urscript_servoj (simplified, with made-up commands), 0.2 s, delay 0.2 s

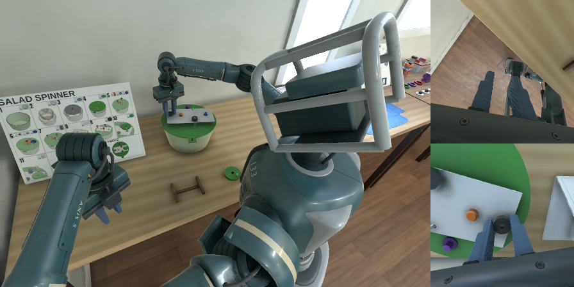R joints 101 22 -91 63 -82 97 -122, 576 -145 159, 0 0 -100, 29 96 0, 24. L joints 120 68 -98 119 -70 103 -128, 360 292 200, 0 1 -100, 0 -100 -1, 24. Torso joints 377. Base. Camera 39 401 695, 36 -64 -68, -83 -56 9
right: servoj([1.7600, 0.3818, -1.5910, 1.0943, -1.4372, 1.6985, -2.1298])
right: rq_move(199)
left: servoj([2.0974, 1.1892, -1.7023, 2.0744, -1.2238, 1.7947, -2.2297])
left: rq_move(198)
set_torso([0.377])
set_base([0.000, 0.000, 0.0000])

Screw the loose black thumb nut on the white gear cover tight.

right: servoj([1.7714, 0.3777, -1.6135, 1.0917, -1.4235, 1.6912, -1.1578])
right: rq_move(255)
set_base([0.000, 0.000, -0.0004])
